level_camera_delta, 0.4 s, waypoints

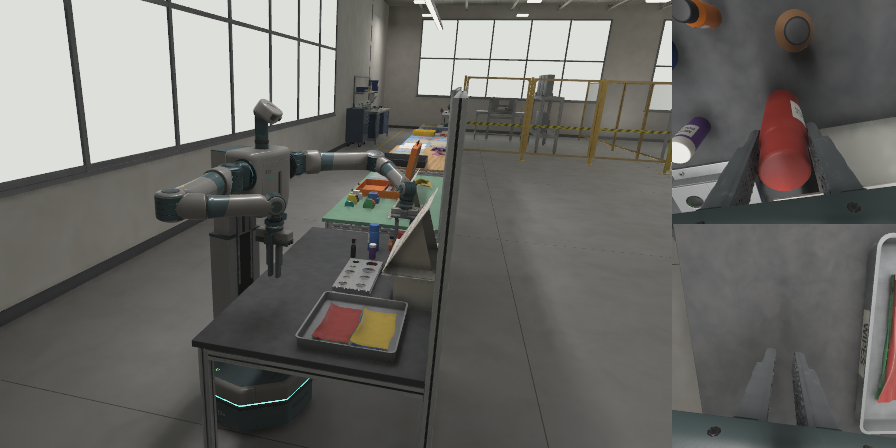R -202 674 1589, -1 100 0, 91 1 -41, 20. L 339 737 2151, -5 98 -17, 96 1 -28, 51. Base. Camera 832, 1 29 96, 100 -3 0

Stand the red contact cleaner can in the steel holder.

L499488499500500500495 B500500500
